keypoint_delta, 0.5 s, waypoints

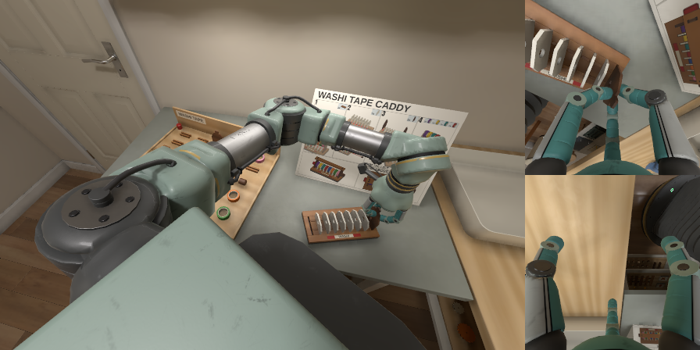R 534 443 -178, 0 100 0, -75 0 66, 142, tips 0 -82 147, 71 41 147, -71 41 147. L 322 514 270, 10 99 3, 44 -7 90, 10, tips 0 15 146, 6 -4 144, -14 -8 146. Base. Head 42 52. Camera 594, 0 78 62, 100 0 0

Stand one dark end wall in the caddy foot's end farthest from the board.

R500500500500500500500500500 L500501500505498512494500489t500508499i505497500m495497500 B500500500 E499500
